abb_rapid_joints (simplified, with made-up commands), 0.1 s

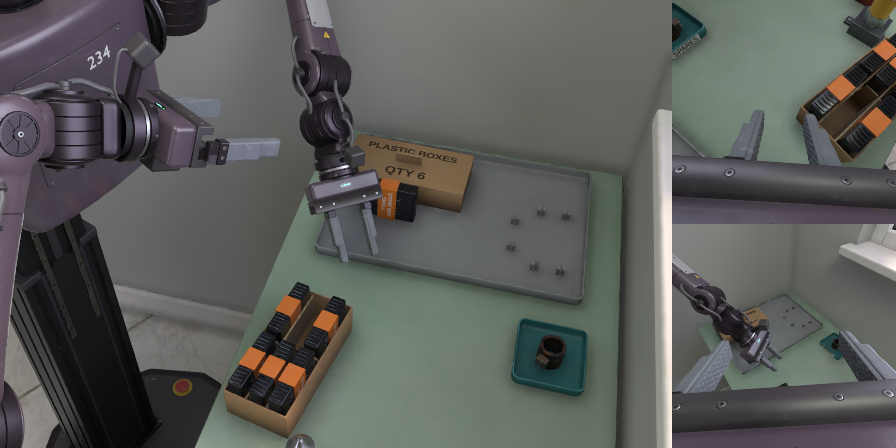R joints 61 26 -26 144 -84 -11 -72, 326 65 478, 29 86 -42, 96 -25 13, 110. L joints 76 99 -123 133 -5 -11 -119, 375 251 129, 58 -41 -71, -58 -82 0, 40. Torso joints 847. Base. Camera 832 -454 1052, -40 57 -72, 82 58 0
T_ROB_R: MoveAbsJ [61.2,26.1,-25.9,144.2,-84.0,-11.2,-72.3], v10, fine, tool0;
T_ROB_R: g_MoveTo 110.0;
T_ROB_L: MoveAbsJ [75.9,99.4,-123.2,132.8,-5.5,-11.1,-118.7], v10, fine, tool0;
T_ROB_L: g_MoveTo 39.7;
Set_torso [847.0];
Set_base [0.0,0.0,0.0];

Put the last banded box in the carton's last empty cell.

T_ROB_L: MoveAbsJ [74.0,104.9,-123.2,133.2,-2.5,-12.5,-117.1], v300, fine, tool0;
Set_base [0.1,0.0,0.0];
